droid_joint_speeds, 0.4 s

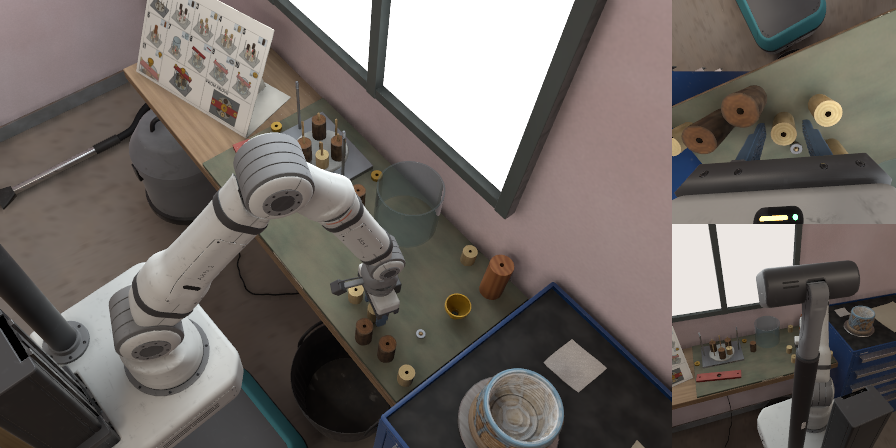R joints 23 34 122 -1 24 -2, 462 -173 44, -1 0 -100, 35 94 0, 52. Torso joints 529. Base. Camera 8 -555 1285, 36 41 -84, 75 -66 0

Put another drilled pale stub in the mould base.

[0.00, 0.00, 0.00, 0.00, 0.00, 0.00, 0.58, 0.000, 0.000, 0.000, 0.000]
